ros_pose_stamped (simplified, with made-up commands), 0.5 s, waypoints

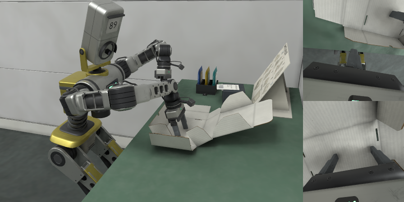R 449 -45 17, 27 0 -96, 1 -100 0, 99. L 297 173 97, 5 -29 -96, 1 -96 29, 0. Base. Camera 750 -1189 661, -33 86 -39, 94 34 -4
right_pose: {position: {x: 0.4494, y: -0.0450, z: 0.0169}, orientation: {x: -0.990, y: -0.006, z: -0.139, w: 0.001}}
right_gripper: {position: 0.0992}
left_pose: {position: {x: 0.2974, y: 0.1725, z: 0.0971}, orientation: {x: 0.989, y: 0.010, z: 0.021, w: 0.148}}
left_gripper: {position: 0.0000}
base: {forward: 0.0000, left: 0.0000, turn_left: 0.000}

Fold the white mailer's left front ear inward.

right_pose: {position: {x: 0.4498, y: -0.0464, z: 0.0051}, orientation: {x: -0.991, y: -0.006, z: -0.133, w: 0.001}}
left_pose: {position: {x: 0.3680, y: 0.1698, z: 0.0695}, orientation: {x: 0.989, y: 0.011, z: 0.011, w: 0.147}}
base: {forward: 0.0001, left: 0.0000, turn_left: 0.000}
